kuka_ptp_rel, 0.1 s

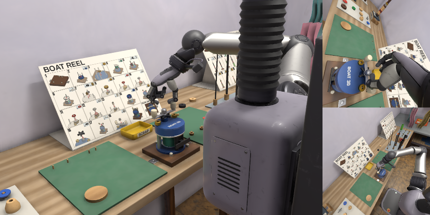R joints 144 71 56 126 -69 -59 3, 409 -127 148, 0 0 -100, 67 74 0, 14, tips 14 21 91, 14 58 92, 5 36 62, -8 33 55. Torso joints 596. Base. Camera -158 409 429, 69 -64 -35, -69 -72 -5

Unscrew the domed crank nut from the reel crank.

; hold
